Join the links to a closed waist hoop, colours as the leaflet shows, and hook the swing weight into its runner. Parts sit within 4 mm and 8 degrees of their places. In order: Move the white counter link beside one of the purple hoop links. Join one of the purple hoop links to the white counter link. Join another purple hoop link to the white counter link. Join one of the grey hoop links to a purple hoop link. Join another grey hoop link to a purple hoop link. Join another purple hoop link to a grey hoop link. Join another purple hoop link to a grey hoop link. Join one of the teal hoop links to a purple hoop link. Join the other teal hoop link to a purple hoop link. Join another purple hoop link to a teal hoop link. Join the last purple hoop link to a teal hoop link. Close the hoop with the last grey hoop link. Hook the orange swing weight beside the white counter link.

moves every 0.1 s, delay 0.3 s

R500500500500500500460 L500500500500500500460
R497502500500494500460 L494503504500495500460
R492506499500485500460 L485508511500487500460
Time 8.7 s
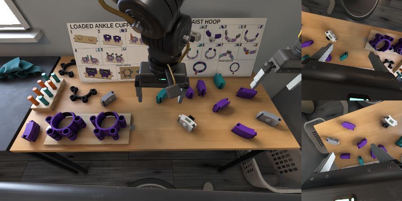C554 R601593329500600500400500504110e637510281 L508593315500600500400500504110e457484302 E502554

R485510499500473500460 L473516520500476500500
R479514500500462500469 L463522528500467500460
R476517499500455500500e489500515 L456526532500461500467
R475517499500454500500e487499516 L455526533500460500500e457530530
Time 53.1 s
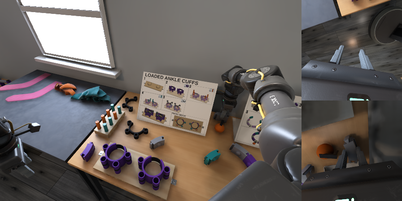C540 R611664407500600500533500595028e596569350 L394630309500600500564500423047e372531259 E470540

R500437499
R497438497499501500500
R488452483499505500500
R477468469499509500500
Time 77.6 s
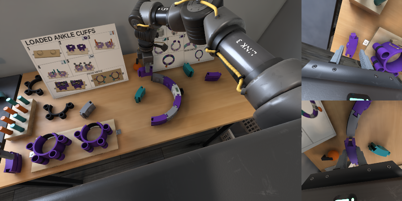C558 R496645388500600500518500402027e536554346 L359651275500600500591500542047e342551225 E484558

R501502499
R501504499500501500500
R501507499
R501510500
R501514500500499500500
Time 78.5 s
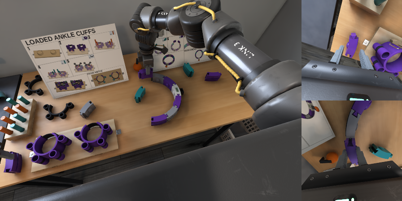C558 R497649388500600500517500401027e535557346 L359651275500600500591500542047e342551225 E484558

R500510500
hold
R500501500
hold
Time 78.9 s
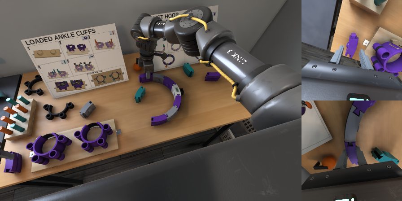C558 R497658388500600500518500402027e533564344 L359651275500600500591500542047e342551225 E484558

hold
R500501500500500500521
hold
hold
hold
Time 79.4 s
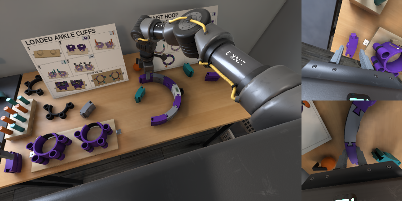C558 R497659388500600500519500402027e533564344 L359651275500600500591500542047e342551225 E484558

hold
hold
R503493501500502500500
R508483502500505500500
R523479505500514500500
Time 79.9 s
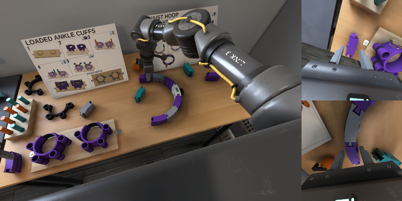C558 R497659388500600500519500402048e532565344 L359651275500600500591500542047e342551225 E484558

R543484510500526500500
R558491514499536500500
R563497516499540501500
R564500516500540500500e548501503
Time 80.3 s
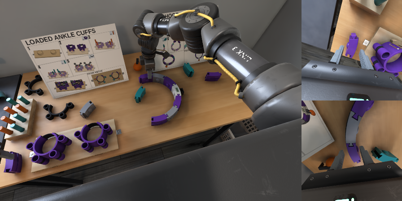C558 R501654389500600500509500400048e539561346 L360651275500600500591500542047e343551225 E484558

R563500515500540500500e544500501
R563499515500540500500
R562500515500539500500
R556500514500535500500e525500498
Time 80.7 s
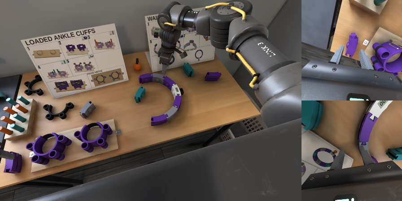C558 R528652396500600500450500413048e563560349 L359651275500600500591500542047e342551225 E484558

R544500510500527500500
R527499507500517499500
R511500502500508499500
hold
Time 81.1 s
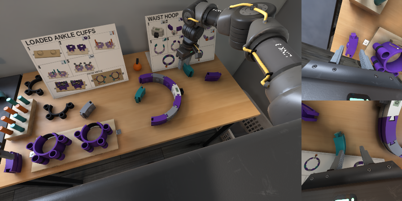C558 R553651402499600500413500450048e575561348 L359651275500600500591500542047e342551225 E484558

R500500500
hold
R500501500
R500507500
